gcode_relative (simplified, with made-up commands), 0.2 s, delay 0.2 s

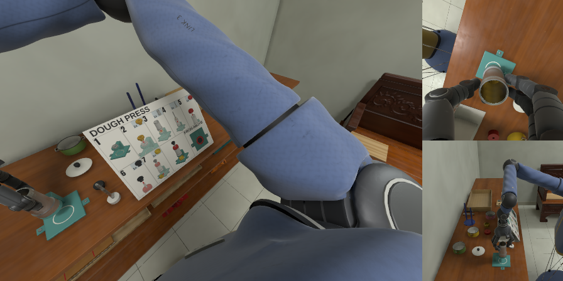R 527 322 949, 0 0 -100, 84 55 0, 49, tips 0 -36 176, 15 33 177, -15 38 178. Base. Camera 124 -42 1354, 58 -36 -73, -52 -85 0

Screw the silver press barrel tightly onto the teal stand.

G91 G1 X-0.3 Y0.1 Z19.7 A0.3 B-0.1 C0.2 S48.1
M100 (index) 0.0 -1.1 0.6
